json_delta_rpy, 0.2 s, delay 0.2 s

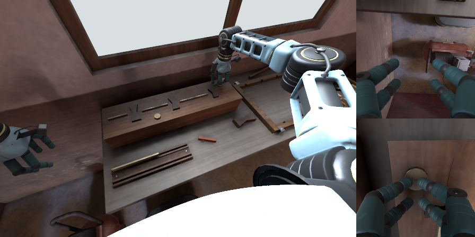R 578 -410 113, 2 -2 -100, -100 -1 -2, 6, tips 19 -12 130, 19 10 129, -19 12 131, -19 -11 131. L 398 323 161, 0 0 -100, -100 -6 0, 49, tips 19 33 131, 19 -32 131, -19 -32 131, -19 32 131. Base. Head -20 54. Camera 115 -21 571, 55 -20 -81, -34 -94 0

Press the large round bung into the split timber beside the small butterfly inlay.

{"right": {"position": {"x": 1.4, "y": -0.5, "z": 2.2}, "grip": 0.00, "thumb": {"thumb_x": 0.0, "thumb_y": 6.0, "thumb_z": -2.6}, "index": {"index_x": 0.0, "index_y": -9.5, "index_z": -4.6}, "middle": {"middle_x": 0.0, "middle_y": -8.9, "middle_z": -4.4}, "ring": {"ring_x": 0.0, "ring_y": 9.4, "ring_z": -4.5}}, "left": {"position": {"x": 1.9, "y": -0.6, "z": -0.6}}}
